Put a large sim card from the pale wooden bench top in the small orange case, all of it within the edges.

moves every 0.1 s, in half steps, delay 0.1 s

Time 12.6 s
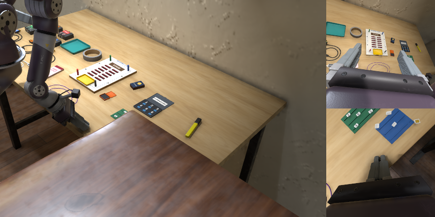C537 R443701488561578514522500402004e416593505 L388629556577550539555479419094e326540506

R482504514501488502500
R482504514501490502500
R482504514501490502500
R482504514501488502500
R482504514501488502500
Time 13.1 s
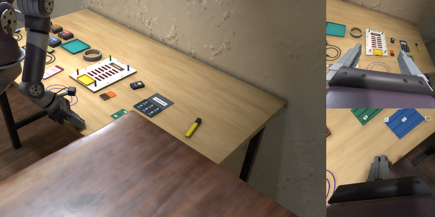C537 R438701492559578520532500405004e409593507 L388629556577550539555479419094e326540506

R482504514501490502500
R482504516501490502500
R482504516500488500500
R482504516500488500500
R482504514501488502500
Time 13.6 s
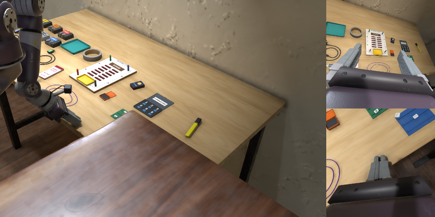C537 R434701495557578525541500409004e402593508 L388629556577550539555479419094e326540506

R482504514501490502500
R481504513501494502500
R481504513501496502500
R481504513
R482504510
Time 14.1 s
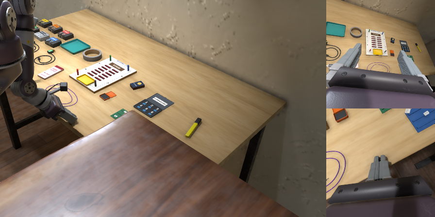C537 R429701499555578529546500411004e395593509 L388629556577550539555479419094e326540506

R484504508
R486502502
hold
hold
hold
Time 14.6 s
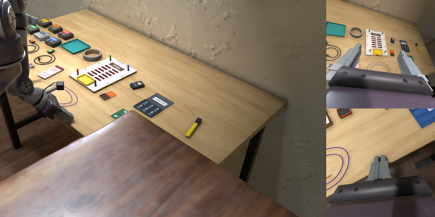C537 R426701499555578529546500411004e390592509 L388629556577550539555479419094e326540506

R495502497
R494502494
hold
R496500495498500501500
R499494496
R499488498
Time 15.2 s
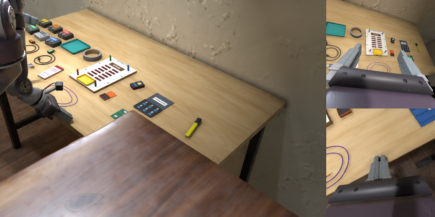C537 R425701499555579528546500411004e388592509 L388629556577550539555479419094e326540506

R499486498
R499488498
Re497498511 Le501500502
Re495508523 Le501500504
Re494514527 Le501500504
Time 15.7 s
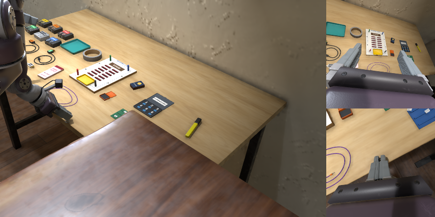C537 R425698499555579528546500411004e388591511 L388629556577550539555479419094e326539506

R499498498500498500520e494516527 Le501500504
R497498497500488500500e497518518 Le501500504
R492498496502478499500
R492500494502472499500
R491500492500472500500e523522499 Le501500502
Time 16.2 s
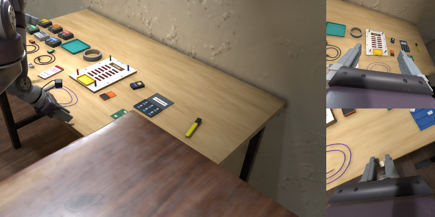C537 R424698498552579534555500417024e388595514 L388629556577550539555479419094e326539507

R499498498500500500500e501500502
Re490492501
hold
hold
hold
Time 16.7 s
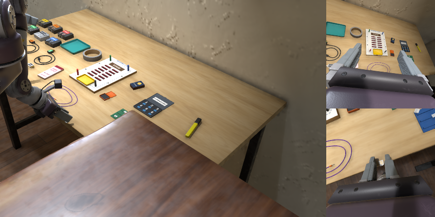C537 R424698498551579535558500418024e388595514 L388629556577550539555479419094e326539507

hold
R500500500 L499500498
Re501500496 Le501500502
R499500498e502498493 Le504496507
Re500498494 Le508494512
Re501500496 Le508494510
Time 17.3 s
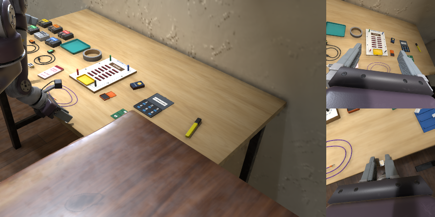C537 R424698498551579535557500418024e388595513 L388629556577550539555479419094e327538508

R499500498
Re502500499 Le503500501
Re500500500 Le503498501
hold
hold
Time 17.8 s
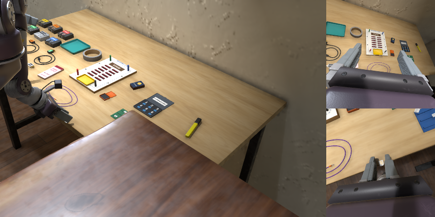C537 R424699498551579535557500418024e389595513 L388630556577550539555479419094e328538509

hold
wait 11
R500500500500492500482
R503500503499486503500
R503500503499482503500
R504502505501480502500
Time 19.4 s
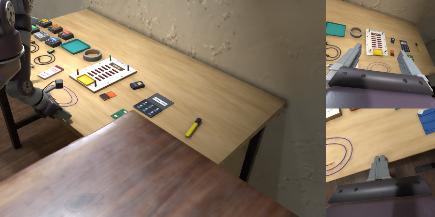C537 R425699499547579539564499423002e396595513 L388630556578550539555479419094e328538509

R501504504501484502500
R500506500499488503500
R497508499
R497506499
R497504499
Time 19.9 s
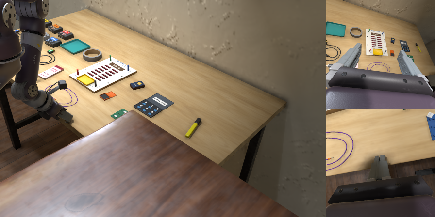C537 R425701500542580542571500429002e405597512 L388630556577550539555479419094e328538509

R499504498
hold
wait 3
R499504496
hold
R497502497
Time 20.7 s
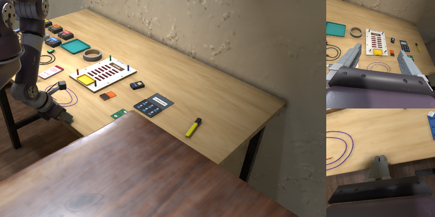C537 R425701500543580543571500429002e405598512 L388630556577550539555479419094e328538509

R497498497
R499492496
R499488498
R499488498500500500522
R496492495
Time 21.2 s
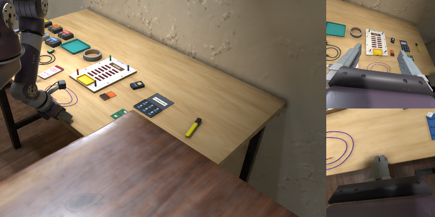C537 R425699500542580543571500429002e404596513 L388630556577550539555479419094e328538509

R493496492
R491500490
R492502490
hold
hold
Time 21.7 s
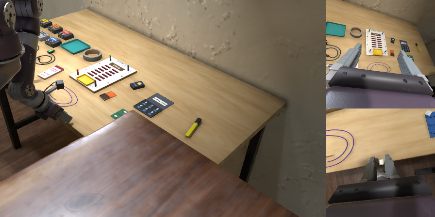C537 R423699498542580542571500429024e400597512 L388630556577550539555479419094e328538509

hold
R498506501
R498512501
R499512498
R499508498
